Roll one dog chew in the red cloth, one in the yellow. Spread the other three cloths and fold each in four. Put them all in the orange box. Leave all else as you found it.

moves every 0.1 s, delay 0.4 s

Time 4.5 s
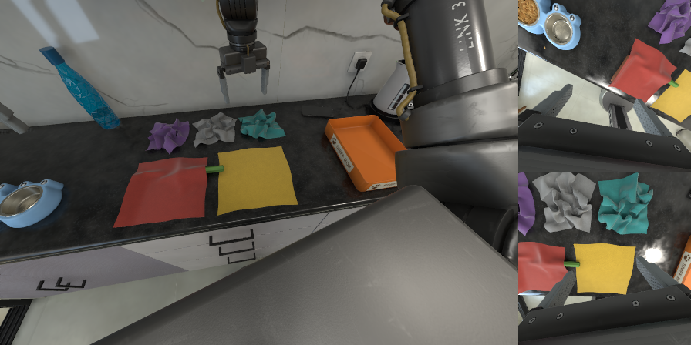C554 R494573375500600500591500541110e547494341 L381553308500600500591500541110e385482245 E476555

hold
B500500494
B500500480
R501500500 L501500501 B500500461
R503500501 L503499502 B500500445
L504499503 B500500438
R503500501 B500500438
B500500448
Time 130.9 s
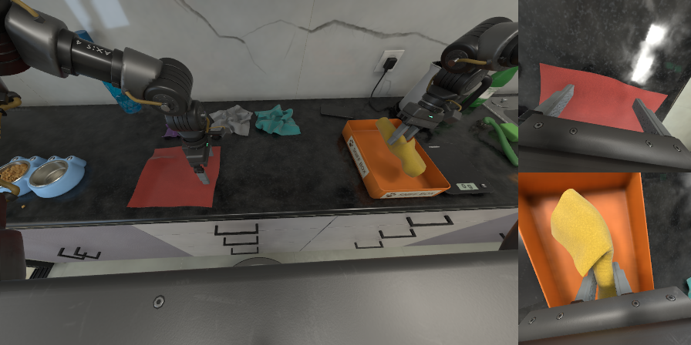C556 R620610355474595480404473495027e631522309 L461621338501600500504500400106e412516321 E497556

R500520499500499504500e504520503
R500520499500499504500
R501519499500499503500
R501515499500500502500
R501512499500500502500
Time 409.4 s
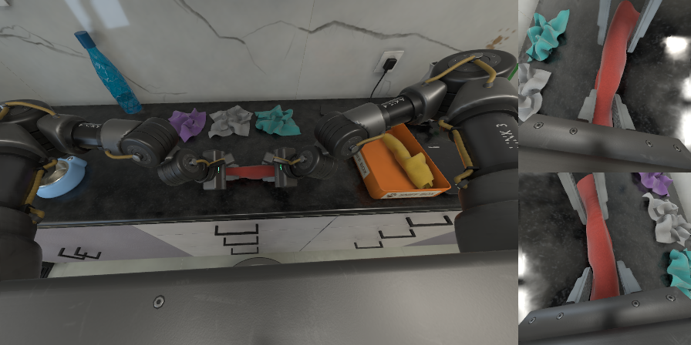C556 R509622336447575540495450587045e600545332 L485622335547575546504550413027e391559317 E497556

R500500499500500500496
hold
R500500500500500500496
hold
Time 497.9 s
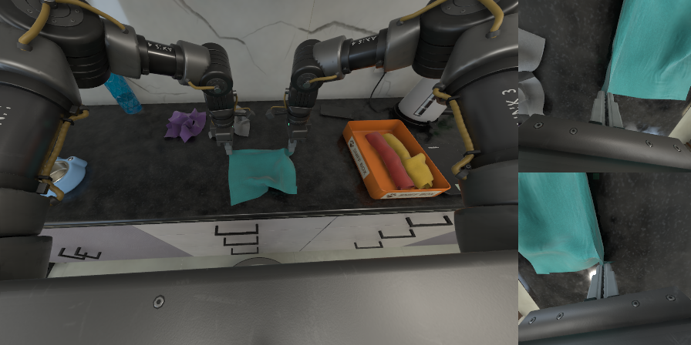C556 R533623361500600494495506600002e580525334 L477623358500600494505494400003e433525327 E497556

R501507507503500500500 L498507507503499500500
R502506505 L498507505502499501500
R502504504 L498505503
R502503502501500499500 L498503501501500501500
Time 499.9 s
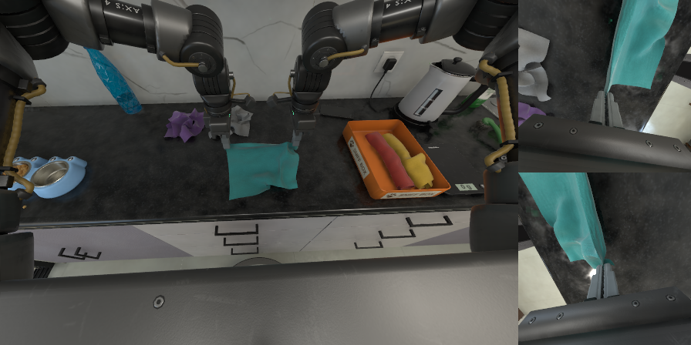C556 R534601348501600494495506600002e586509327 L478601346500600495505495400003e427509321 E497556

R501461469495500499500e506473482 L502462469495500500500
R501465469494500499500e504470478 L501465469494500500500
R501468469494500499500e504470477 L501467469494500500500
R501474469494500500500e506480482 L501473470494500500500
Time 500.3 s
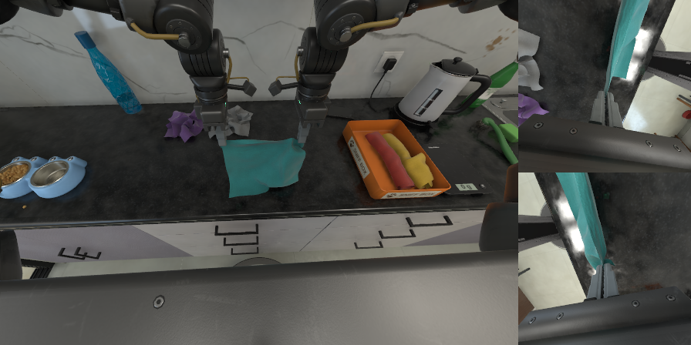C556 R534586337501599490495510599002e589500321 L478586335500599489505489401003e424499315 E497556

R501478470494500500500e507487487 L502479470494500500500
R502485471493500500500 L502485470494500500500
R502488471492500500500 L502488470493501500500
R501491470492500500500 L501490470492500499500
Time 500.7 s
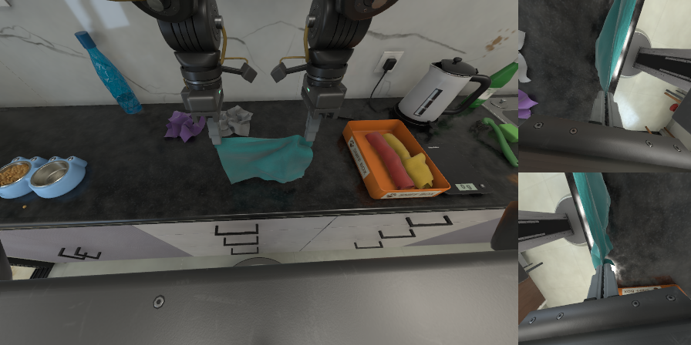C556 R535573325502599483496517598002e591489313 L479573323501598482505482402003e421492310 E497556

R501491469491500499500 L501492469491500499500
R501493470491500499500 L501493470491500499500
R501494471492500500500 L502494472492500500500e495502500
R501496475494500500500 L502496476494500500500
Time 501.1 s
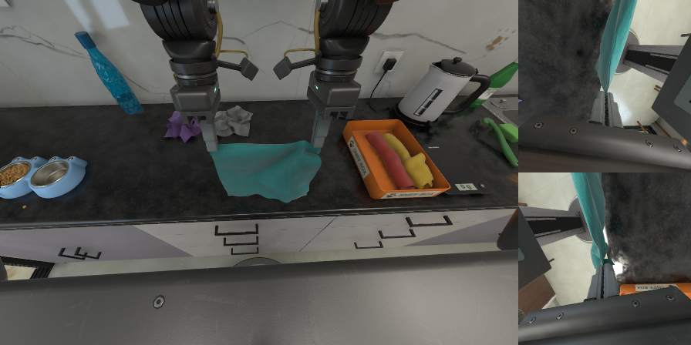C556 R535568314501597474496526596002e595488311 L480568311501597474505474404003e419490308 E497556

R501497479496500500500 L502497478496500500500
R501500483497500500500 L501500483
R500502485 L500502486
R500505488 L500505488499500500500
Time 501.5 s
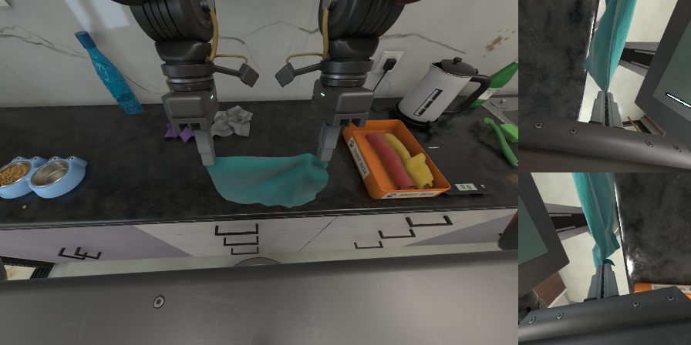C556 R536565303502594465496535593002e598489310 L480565300501593464505464407003e416491308 E497556

R500506490 L500506490
R501507492 L501507491
R501506493 L501506494
L500503496
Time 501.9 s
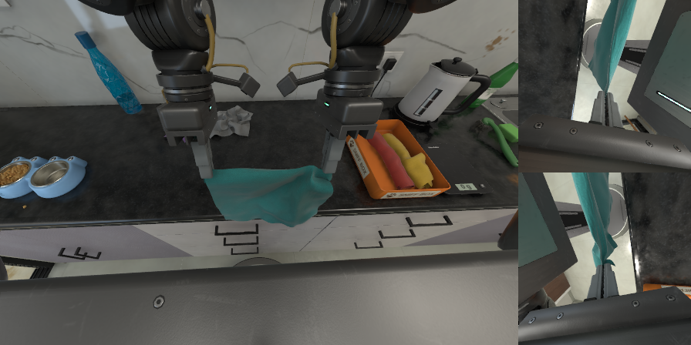C556 R536566297502593463496538593002e600490311 L481566294502593463505463407003e415493309 E497556

hold
hold
L500500500
hold
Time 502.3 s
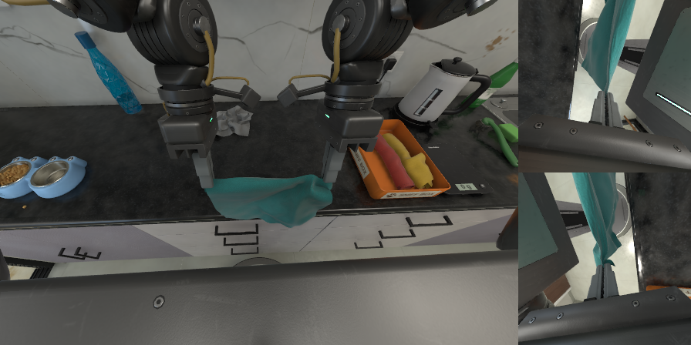C556 R536568294502593462496538593002e600492312 L481568291501593462505462407003e414495310 E497556

hold
hold
hold
hold
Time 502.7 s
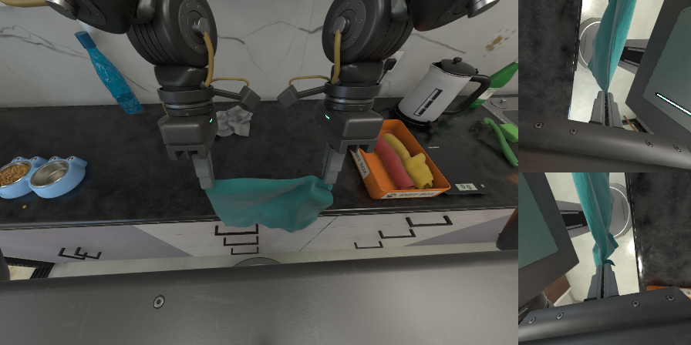C556 R536568294502593462496538593002e600492312 L481568291502593463505462407003e414495310 E497556

hold
hold
hold
hold
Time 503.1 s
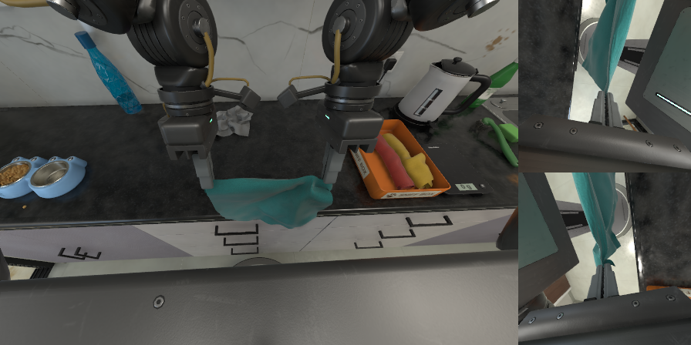C556 R536568294502593462496538593002e600492312 L481568291502593462505462407003e414495310 E497556

hold
hold
hold
hold
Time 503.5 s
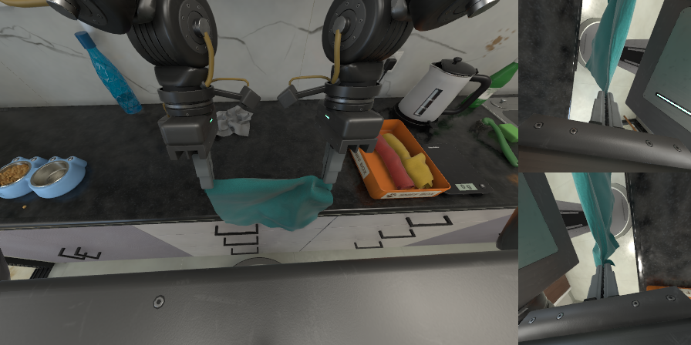C556 R536568294502593462496538593002e600492312 L481568291502593462505462407003e414495310 E497556

hold
hold
hold
hold
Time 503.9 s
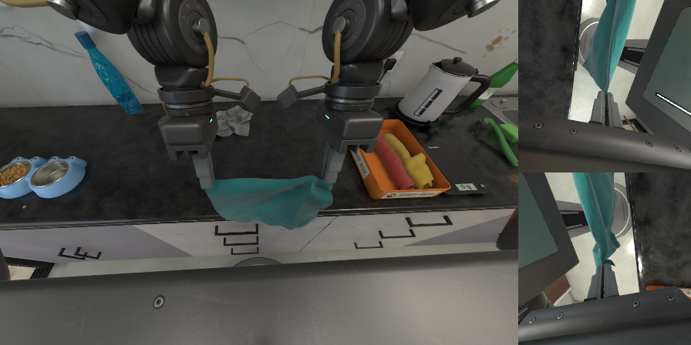C556 R536568294502593462496538593002e600492312 L481568291502593462505462407003e414495310 E497556

hold
hold
hold
R500508500 L500508500
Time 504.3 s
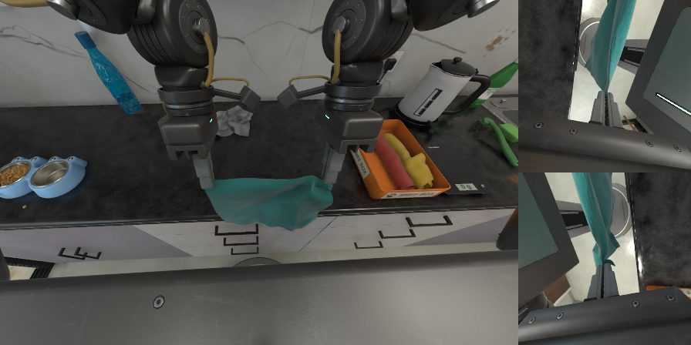C556 R536568294502593462496538593002e600492312 L481568291502593462505462407003e414495310 E497556

R500516500 L500516500
R501523500 L500523500
R501525501 L500525500
R502527500 L500527500500501499500
R501527500500499501500 L500528500e503515510
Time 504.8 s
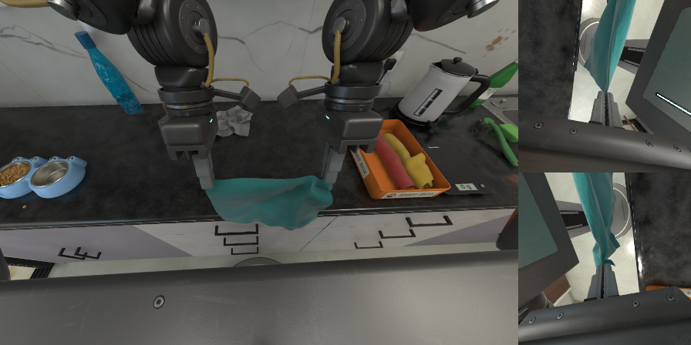C556 R536570294502593463496538593002e600494314 L481570292502593463505463407003e415497311 E497556

R501527500 L499528500
R500526501 L499526500
R500525504501500500500 L500524503
R500523507 L499523507501500500500
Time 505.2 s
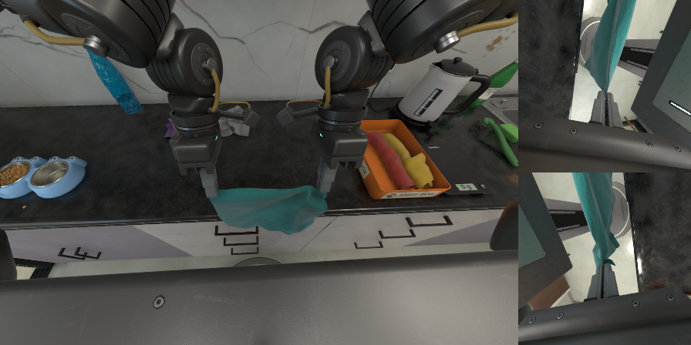C556 R537580294502593462496538592002e599500318 L481580291502593462504462407003e416503316 E497556

R500522513502500500500 L499523514
R499521518502500500500 L499522518502500500500
R499521522502500500500 L499521522503500500500
R499520523502500500500 L499519523503500500500
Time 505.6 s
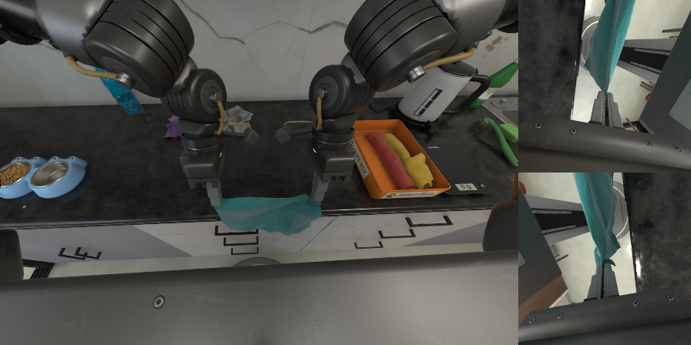C556 R536590295502593463495537593002e597507323 L481590292502593462504462407003e417510319 E497556

R499518524503500500500 L498518525503500501500
R499516525504500500500e493506504 L498516525503499501500
R499515527504500500500e493504504 L499515527504500500500
R499514529505500500500 L499514529505500500500
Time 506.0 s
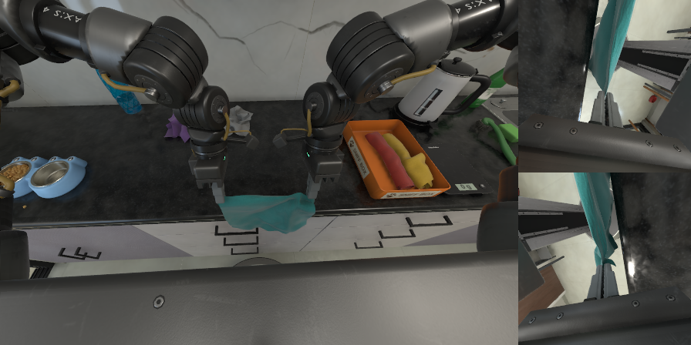C556 R536599302502594465495535593002e595513327 L481599299502594465504465406003e419515322 E497556

R499514531505500500500 L498514531505500500500
R499514532505500500500 L498514532505500500500e506503502
R498513533505500500500 L498513533506500500500
R498513533506500500500 L499513533506500501500
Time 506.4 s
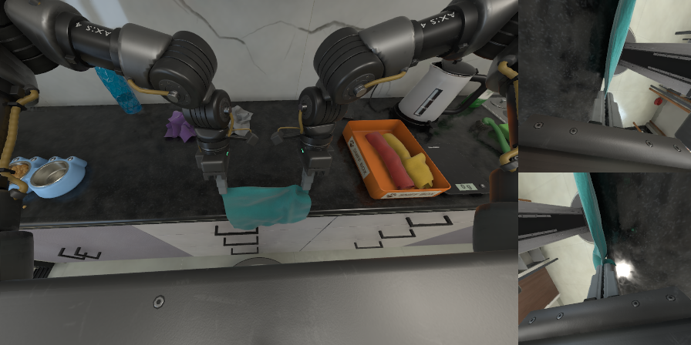C556 R536605312501595469495531595002e592515329 L480605310502595469504469405003e420518324 E497556

R498512531506500500500 L498513531506500501500
R499513531506500500500 L498513531506500500500
R499513532506500500500 L499513532506500500500
R498513533506500501500e492505503 L499513533506500500500
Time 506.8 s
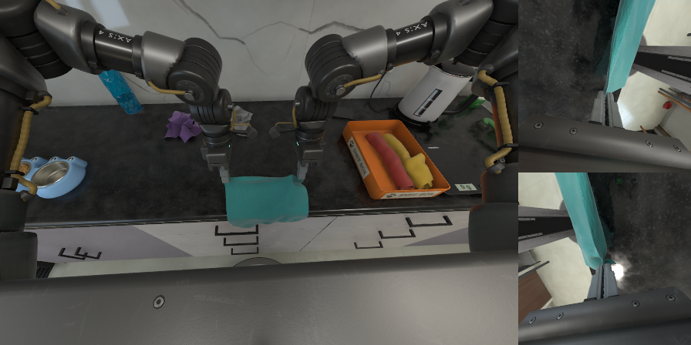C556 R535611325501597475495525597002e589518330 L479611322502597475504475403003e423520324 E497556

R498512532506500501500 L498513533506500501500
R499511531506500500500 L498511531506500500500
R499511529506500500500 L499510528505500500500
R499511527505500500500 L498510526505500500500e508504502
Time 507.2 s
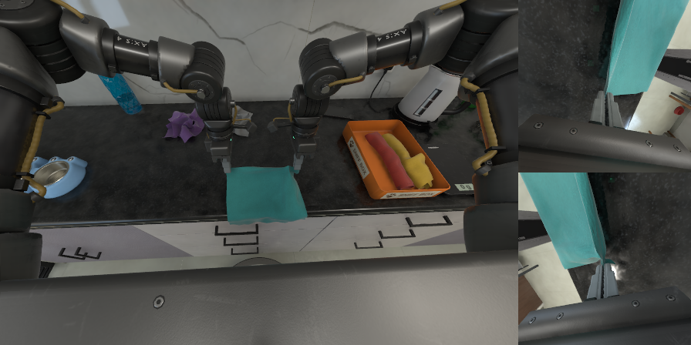C556 R534616337501598482495518598002e586521332 L479616335501598482505482402003e426523326 E497556

R498510524505500500500 L499510524505500501500
R499510523505500500500 L499510524505500500500
R499508522505500500500 L499509522504500500500
R499508521504500501500 L498509521504500500500
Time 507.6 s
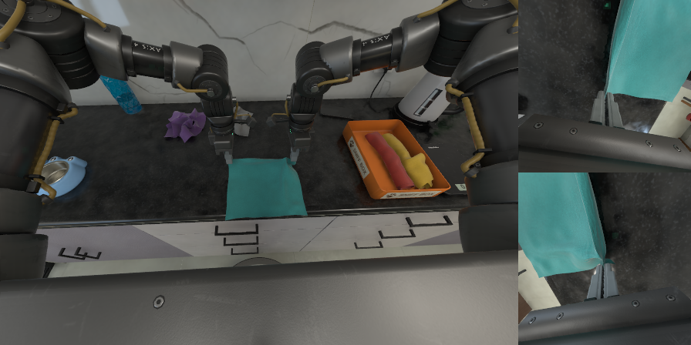C556 R534620349501599490495511599002e583524333 L478620347501599489505489401003e429525327 E497556

R499508520504500500500 L499508520504500500500
R500508518503500500500 L500508518504500500500
R499506515503500500500 L500506515
R499504512503500500500 L499505512503500501500
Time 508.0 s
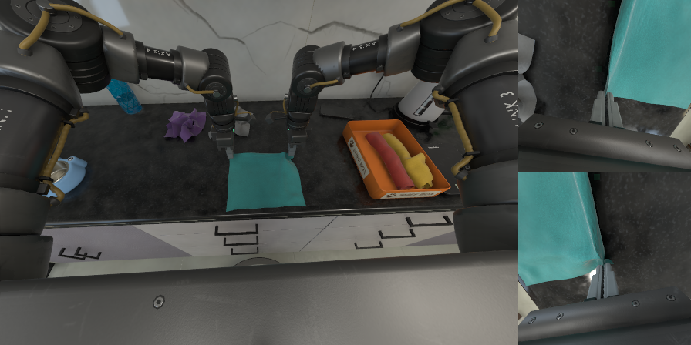C556 R533624358500600495495505600002e580527334 L478624356501600495504495400003e431528328 E497556

R500503507502500500500 L499502507
hold
hold
hold
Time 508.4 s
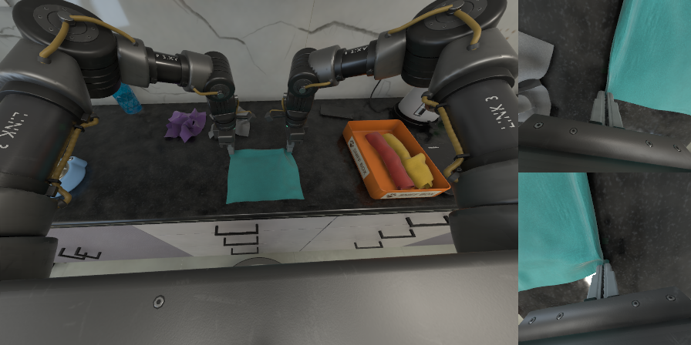C556 R533627365500600499495501600002e578529335 L477627362501600499504499400003e434530328 E497556

hold
R500500501500500500510 L500500501500499500504
R500500502500500500508 L499500502500499500507
R500500503 L499500503
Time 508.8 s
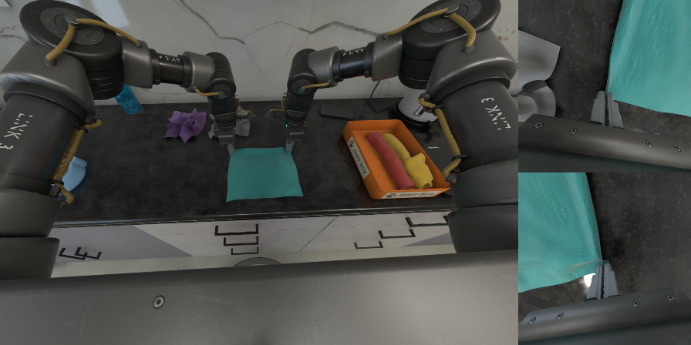C556 R533627366500600500495500600002e578529335 L477627364500600500504500400003e434530329 E497556

R500501503500500500511 L499500503500500500512
R499500503 L500500503
R499500503500500500515 L500500503500500500509
R500500504 L499500504
R500500505500500500510 L499500505500500500510
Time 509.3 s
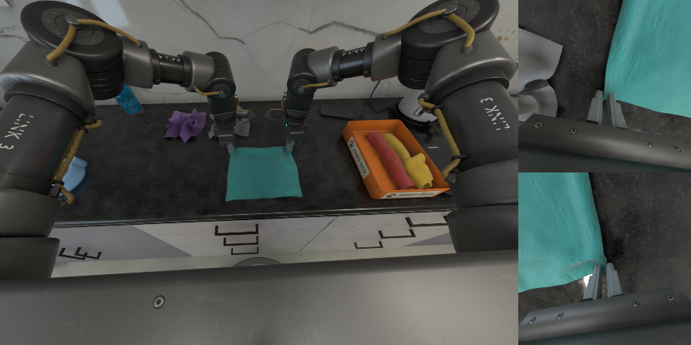C556 R533627367500600500495500600010e578530335 L477627365500600500505500400016e434531329 E497556

R500499506 L499499506
R500499507501500500504 L499499506500500500504
R501499506 L499499506
R500498506 L499498506
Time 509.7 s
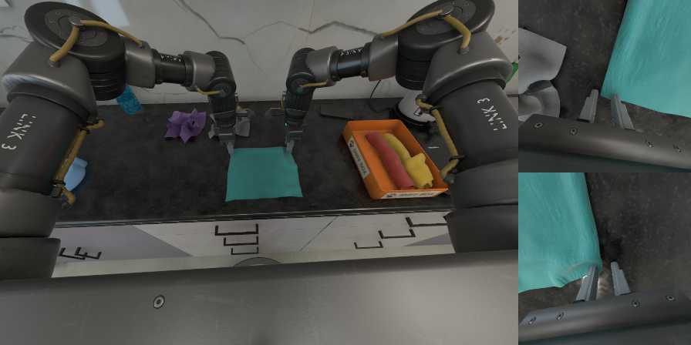C556 R533628369500600500495500600035e577530336 L477627366500600500505500400035e435531329 E497556

R500493505 L499494506
R500489505e495489498 L499489505
R500484504e497486497 L499484503
R500482502 L500481501
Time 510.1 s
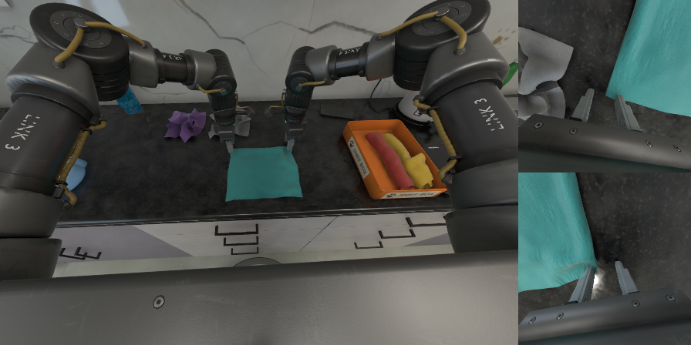C556 R533627371500600501495499600039e576530336 L477627369500600500505500400039e436531329 E497556

R501482494 L500482495
R503484485 L502484485e492484496
R504485473 L502485473e486483495
R505486464 L503486464e483483494
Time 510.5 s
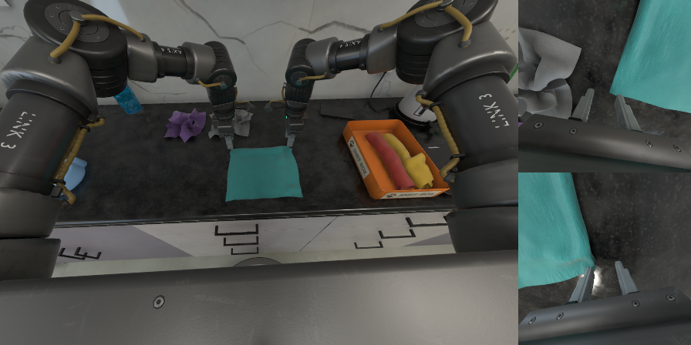C556 R533622373500600501495499600039e575526335 L476622370500600500505500400039e437528328 E497556

R504489458 L503489458
R504493458 L504493458
R503498460 L503498461
R503501463 L503501463
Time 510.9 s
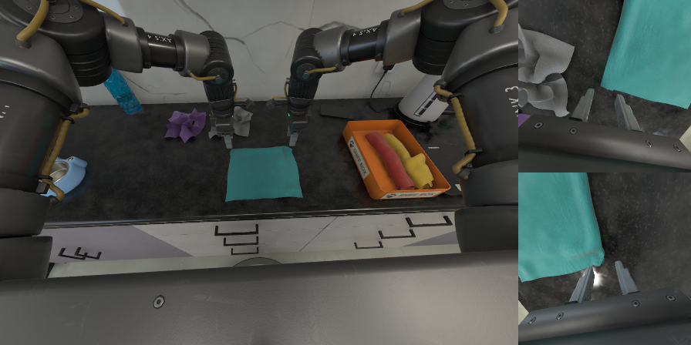C556 R534616364500600501495499600039e581520332 L477616361500600500505500400039e432522326 E497556

R502504463 L503504463
R502506463499500500500e506499498 L503506463499500500500e495500500
R502507463 L502507463e498501500
R502507466 L502507466e499502501
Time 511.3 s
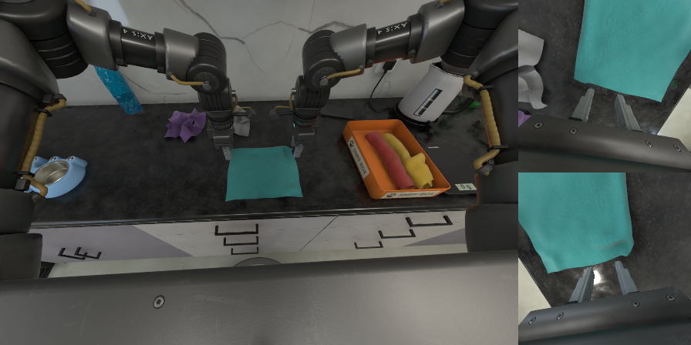C556 R536614348500600501495499600039e588518331 L478614346500600501505501400039e426519325 E497556

R502506472 L502506471e500503501
R501505478 L502505478e501502501
R501503487 L501503487
hold
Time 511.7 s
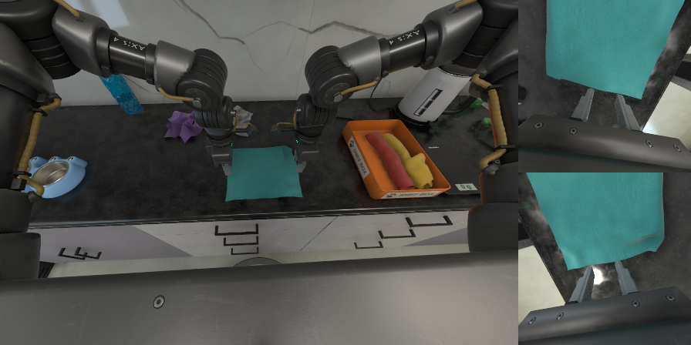C556 R537617335500600501495499600039e590518330 L479617332500600500505500400039e425520325 E497556

R500500499
hold
hold
R499505496 L499505495
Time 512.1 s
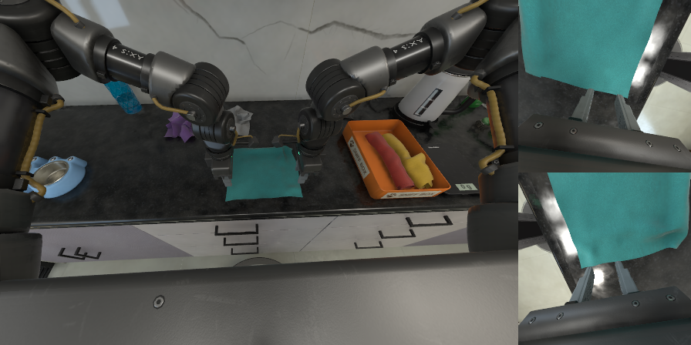C556 R537618329500600501495499600039e590519330 L480618326500600500505500400039e425520325 E497556

R499510491 L499510490
R499515487 L499514486
R499515486 L499515485
R499515487 L499515487
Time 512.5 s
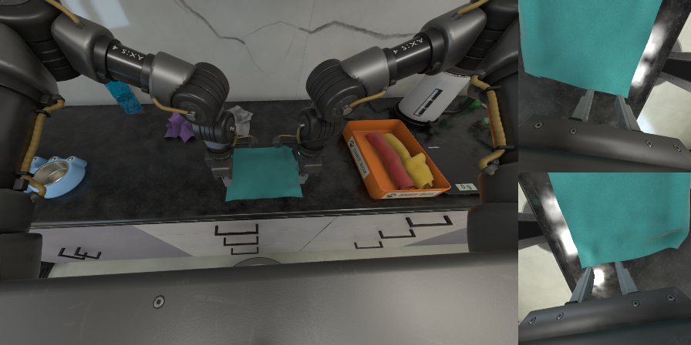C556 R537619328500600500495500600039e590519330 L480618325500600500505500400039e425521325 E497556

R499513490 L499513490
R499511495 L499511494
R500509497 L500509497
R500507499 L500507499
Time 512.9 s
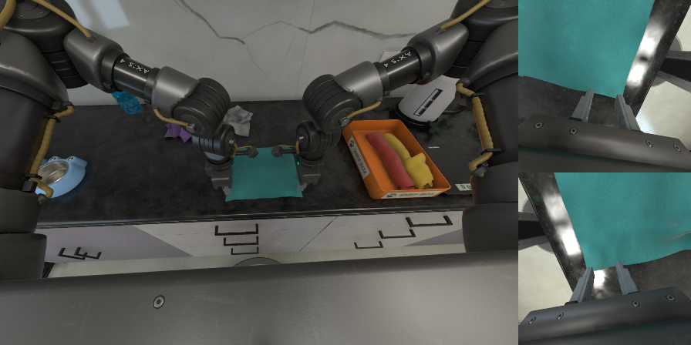C556 R536624323500600500495500600039e588524332 L479624320500600500505500400039e426525327 E497556

R500505499 L500505499
hold
hold
hold
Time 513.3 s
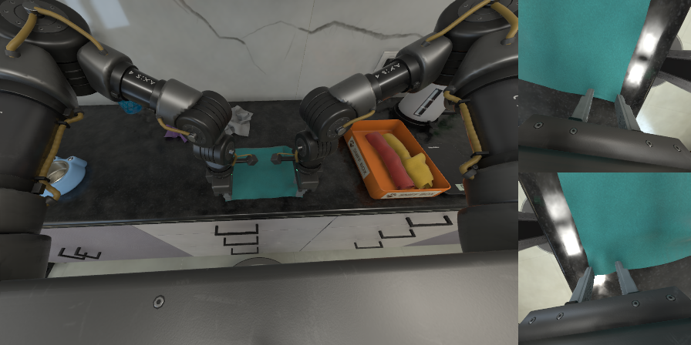C556 R536628321500600500495500600039e587527333 L479628318500600500505500400039e427528328 E497556

R500501500 L500501500
R500502500 L500502500
R500503500 L500503500
R500504500 L500504500
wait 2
R500504500499500500496 L500504500499500500495
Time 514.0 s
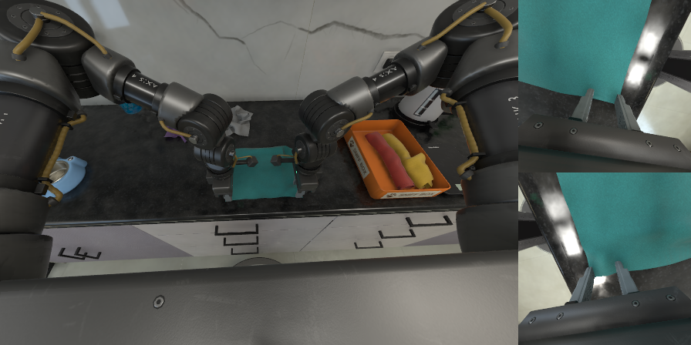C556 R536629322500600500495500600039e587528334 L479629318500600500505500400039e427529328 E497556

hold
R500503500
L500503500
R500503500500500500495 L500503500500500500495
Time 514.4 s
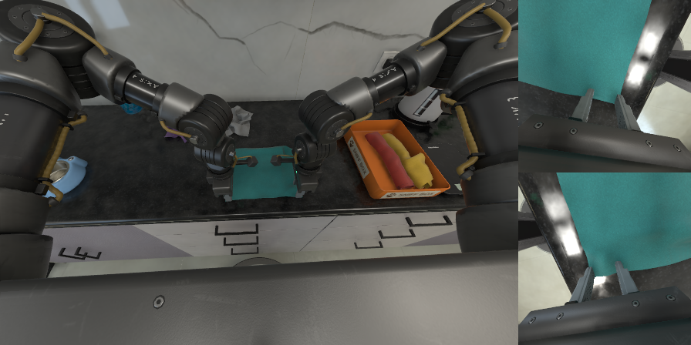C556 R536629322500600500495500600039e587528334 L479629319500600500505500400039e427529328 E497556

hold
L500504500
hold
R500504500499500500495 L500503500499500500496
